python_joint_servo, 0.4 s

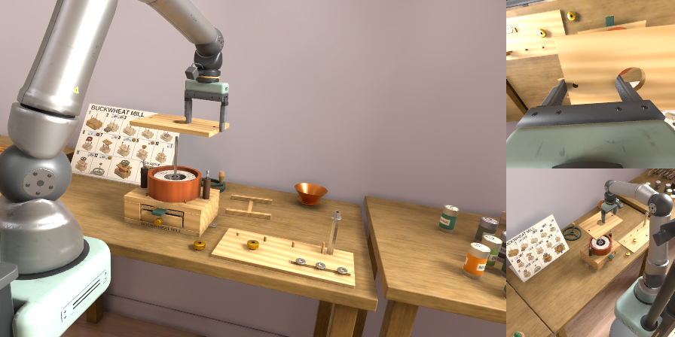R joints 40 15 25 99 -7 67 -10, 486 -158 301, 1 -1 -100, 7 100 -1, 90. Torso joints 516. Base. Camera -475 -470 499, 94 16 -30, 20 -98 10
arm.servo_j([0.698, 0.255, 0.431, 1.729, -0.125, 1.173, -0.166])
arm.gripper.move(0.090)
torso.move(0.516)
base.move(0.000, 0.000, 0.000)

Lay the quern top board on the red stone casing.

arm.servo_j([0.682, 0.313, 0.415, 1.888, -0.149, 0.965, -0.184])
arm.gripper.move(0.080)
